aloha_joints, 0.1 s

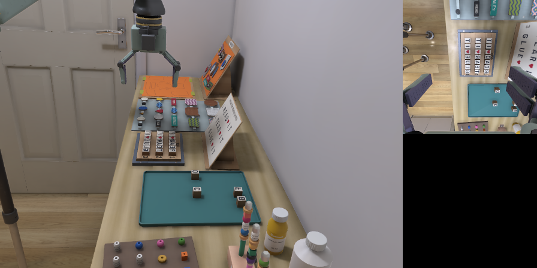R joints -98 108 83 117 70 88 -132, 567 251 196, 0 0 -100, 93 38 0, 120. Torso joints 614. Base. Camera 942 -554 493, -24 86 -44, 95 30 6
[-1.703, 1.893, 1.444, 2.035, 1.230, 1.535, -2.306, 1.00, 0.614, 0.000, 0.000, 0.000]

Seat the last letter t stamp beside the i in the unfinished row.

done
